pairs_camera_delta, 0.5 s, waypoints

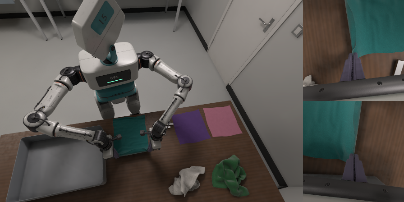R -223 352 959, 16 63 76, 21 73 -65, 2. L -12 322 993, -21 69 69, -20 -73 66, 2. Base. Camera 1888, 6 -51 -86

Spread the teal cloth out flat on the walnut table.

R: position x=+4 y=+56 z=+21 rotation rx=+2.9 ry=-1.3 rz=+1.6 grip=+1 | L: position x=+5 y=+56 z=+22 rotation rx=+3.5 ry=+0.5 rz=-0.6 grip=+1 | base forward=+0 left=+0 turn_left=+0.0
